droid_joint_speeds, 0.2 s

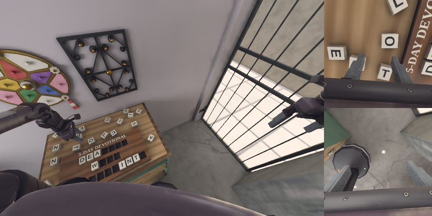R joints -5 132 3 110 -69 38 120, 403 -417 380, 0 0 -100, 0 -100 0, 110. L joints 79 92 -108 85 -57 8 -145, 348 567 90, 9 -9 -99, -76 -65 -1, 52. Torso joints 795. Base. Camera 130 13 722, 64 10 -76, 16 -99 0

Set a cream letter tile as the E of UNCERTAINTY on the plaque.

[-0.02, -0.02, -0.01, 0.01, 0.02, -0.03, 0.01, 0.00, 0.44, -0.70, -0.73, -1.29, 0.25, 0.81, -0.17, 0.53, 0.013, 0.000, 0.000, 0.00]
